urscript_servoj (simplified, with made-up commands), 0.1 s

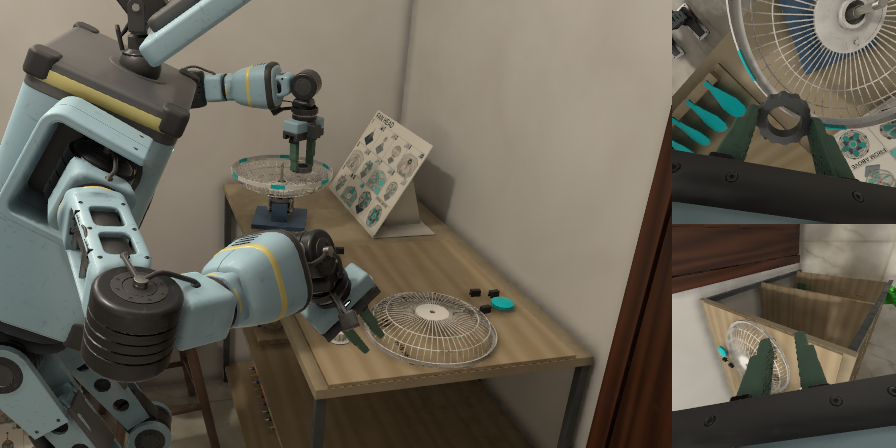R joints 83 76 -71 130 55 -56 127, 476 -291 173, 56 22 -80, -72 -33 -60, 23. L joints 80 80 -50 100 86 -98 154, 433 509 212, 0 0 -100, 70 71 0, 52. Torso joints 437. Base. Camera 262 -1235 754, 14 92 -37, 99 -13 7
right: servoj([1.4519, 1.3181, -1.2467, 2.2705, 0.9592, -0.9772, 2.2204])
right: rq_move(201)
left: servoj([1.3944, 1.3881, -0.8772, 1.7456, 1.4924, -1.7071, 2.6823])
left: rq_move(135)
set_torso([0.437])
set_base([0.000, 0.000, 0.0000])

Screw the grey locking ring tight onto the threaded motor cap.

right: servoj([1.4521, 1.3176, -1.2467, 2.2704, 0.9590, -0.9786, 2.2208])
left: servoj([1.3359, 1.5111, -0.8691, 1.6812, 1.5423, -1.6382, 2.7837])
left: rq_move(158)
set_base([0.000, 0.000, -0.0001])
